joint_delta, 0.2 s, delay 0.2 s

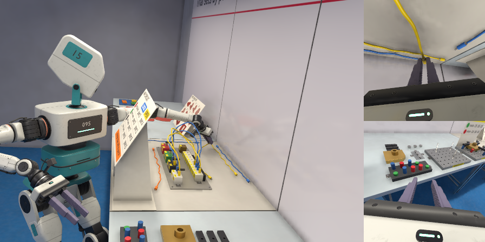R joints 113 86 -119 117 -123 26 36, 577 -358 118, 85 23 -47, 26 -96 0, 44. L joints 106 86 -116 50 -122 55 -117, 339 925 54, 8 71 -70, -99 11 0, 13. Torso joints 293. Base. Camera 1382 -992 752, -54 80 -25, 80 58 11

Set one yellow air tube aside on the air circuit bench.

L574605611657295608499487 B500500500
